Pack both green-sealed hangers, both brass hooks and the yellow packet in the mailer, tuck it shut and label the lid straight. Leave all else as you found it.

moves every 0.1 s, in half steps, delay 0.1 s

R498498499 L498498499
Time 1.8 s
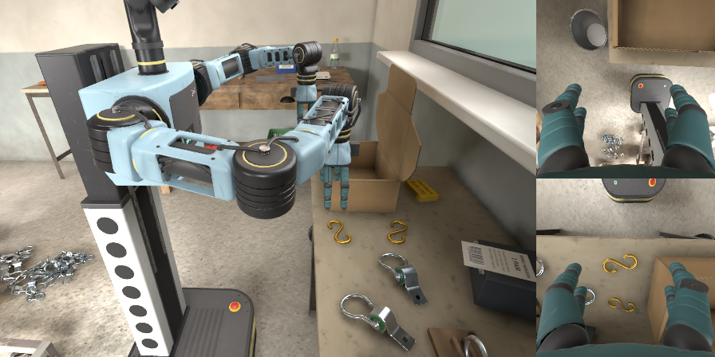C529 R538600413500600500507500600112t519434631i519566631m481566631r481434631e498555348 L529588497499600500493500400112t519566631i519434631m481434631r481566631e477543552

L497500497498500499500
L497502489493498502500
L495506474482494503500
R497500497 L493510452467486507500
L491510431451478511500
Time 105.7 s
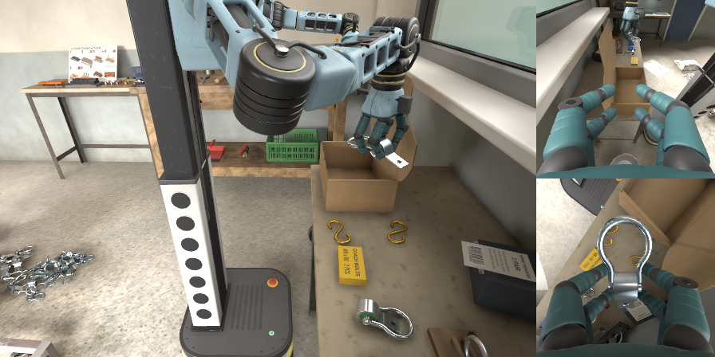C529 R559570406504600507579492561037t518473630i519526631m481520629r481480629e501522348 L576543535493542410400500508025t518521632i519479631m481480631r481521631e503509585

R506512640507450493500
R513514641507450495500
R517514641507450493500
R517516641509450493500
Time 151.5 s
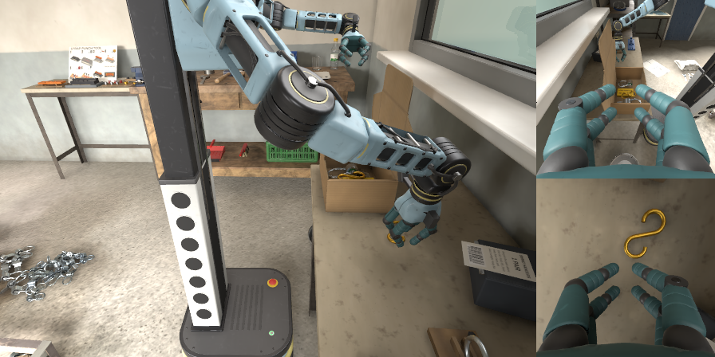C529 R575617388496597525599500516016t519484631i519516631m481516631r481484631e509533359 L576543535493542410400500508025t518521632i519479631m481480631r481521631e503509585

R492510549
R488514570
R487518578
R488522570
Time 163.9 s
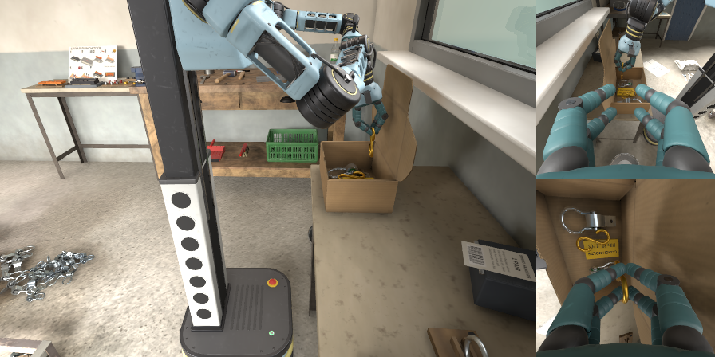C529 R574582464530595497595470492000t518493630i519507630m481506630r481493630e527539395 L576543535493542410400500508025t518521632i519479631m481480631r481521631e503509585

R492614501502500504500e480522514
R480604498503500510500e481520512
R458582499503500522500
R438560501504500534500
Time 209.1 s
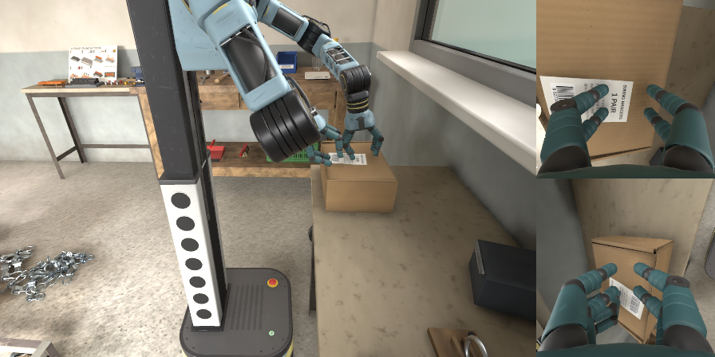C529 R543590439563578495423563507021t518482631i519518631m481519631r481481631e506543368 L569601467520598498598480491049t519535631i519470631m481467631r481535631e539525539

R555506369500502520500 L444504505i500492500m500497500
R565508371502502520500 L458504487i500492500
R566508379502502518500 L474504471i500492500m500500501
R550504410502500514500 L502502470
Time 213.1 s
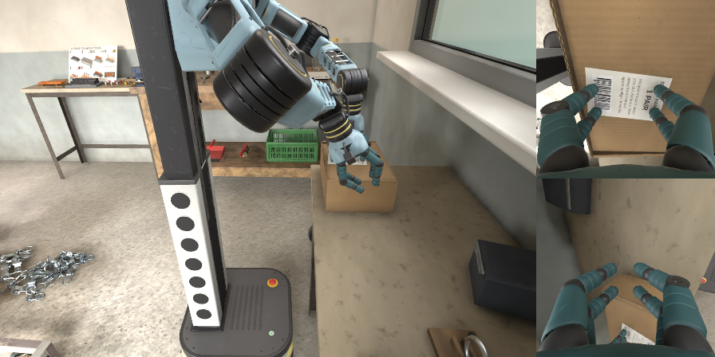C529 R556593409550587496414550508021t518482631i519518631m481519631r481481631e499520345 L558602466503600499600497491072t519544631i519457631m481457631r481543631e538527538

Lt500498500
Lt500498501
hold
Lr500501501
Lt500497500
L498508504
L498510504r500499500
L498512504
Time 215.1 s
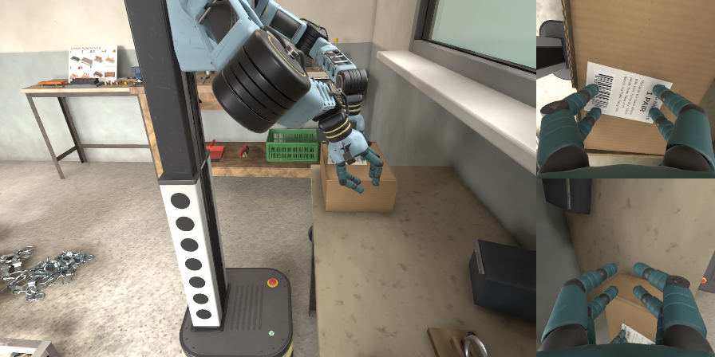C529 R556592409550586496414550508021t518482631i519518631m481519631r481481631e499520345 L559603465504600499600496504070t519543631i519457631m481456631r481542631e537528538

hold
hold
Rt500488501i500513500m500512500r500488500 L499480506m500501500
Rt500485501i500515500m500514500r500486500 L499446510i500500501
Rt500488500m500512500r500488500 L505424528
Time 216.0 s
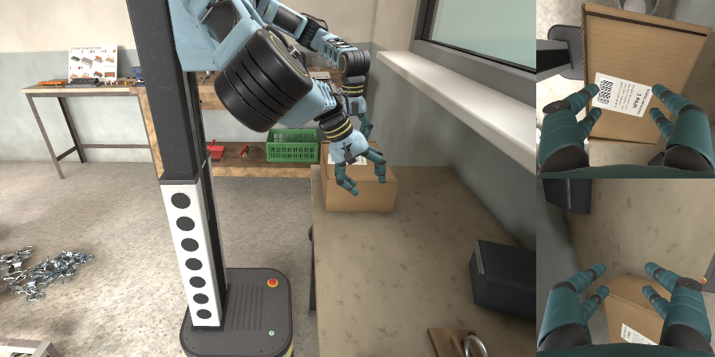C529 R556592409550587496414550508050t518467631i519533631m481532631r481468631e498520345 L560591474502600499600498505069t519542631i519457632m481457631r481543631e538523545

L526482650
L528484652e447454601
L526484652
L526484652
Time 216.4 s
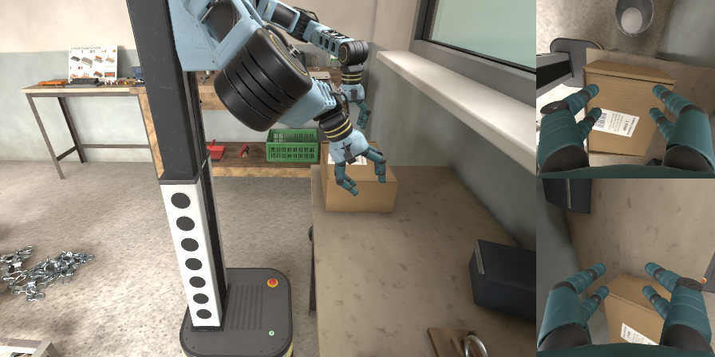C529 R556592409550587496414550508050t518467631i519533631m481532631r481468631e498520345 L565588497502600499600498505070t518543631i519457631m481457631r481543631e531518563

L523486644
L517490607502500500500
hold
L503496526
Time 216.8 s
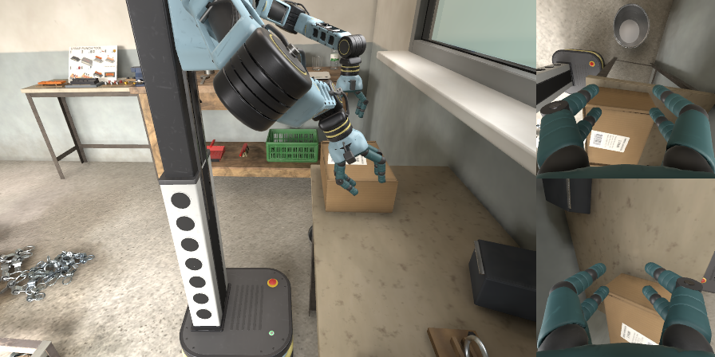C529 R556592409550587496414550508050t518467631i519533631m481532631r481468631e498520345 L568586517502600499600498505070t518543631i519457631m481457631r481543631e521511575

hold
hold
hold
hold
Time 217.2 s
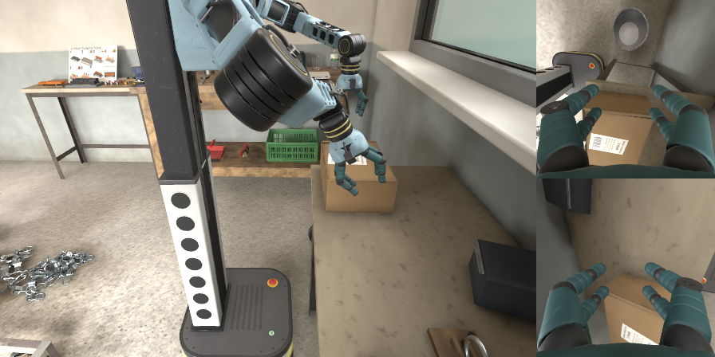C529 R556592409550587496414550508050t518467631i519533631m481532631r481468631e499520345 L569586519502600499600498505070t518543631i519457631m481457631r481543631e520510576

hold
hold
R496500502
hold
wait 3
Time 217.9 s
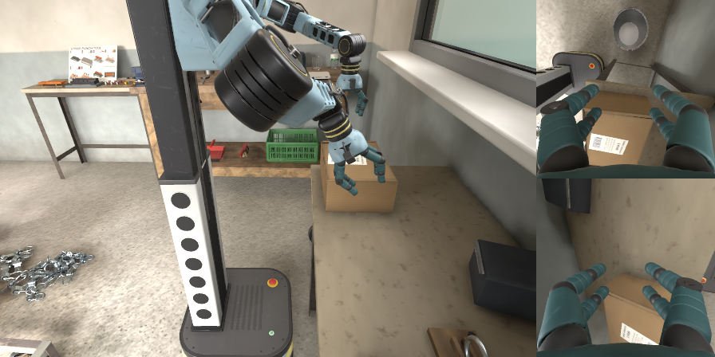C529 R556593409550587496414550508050t518467631i519533631m481532631r481468631e499520345 L569586519502600499600498505070t518543631i519457631m481457631r481543631e520510576

hold
hold
hold
hold
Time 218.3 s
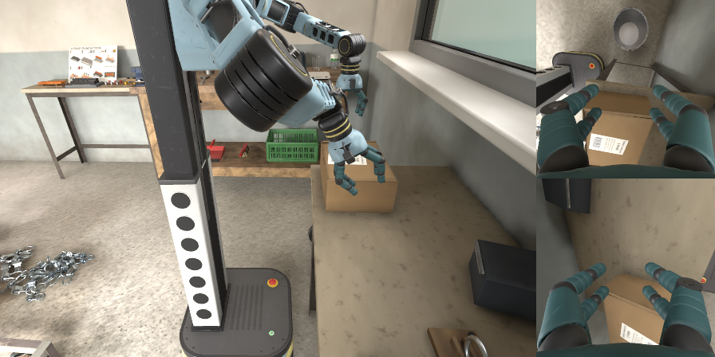C529 R556593409550587496414550508050t518467631i519533631m481532631r481468631e499520345 L569586519502600499600498505070t518543631i519457631m481457631r481543631e520510576

hold
hold
hold
hold
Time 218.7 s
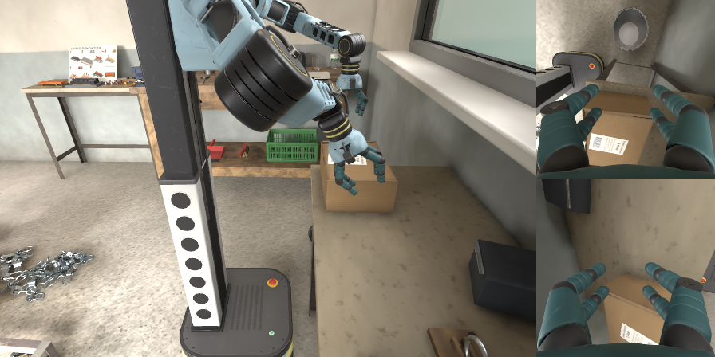C529 R556593409550587496414550508050t518467631i519533631m481532631r481468631e499520345 L569586519502600499600498505070t518543631i519457631m481457631r481543631e520510576

done
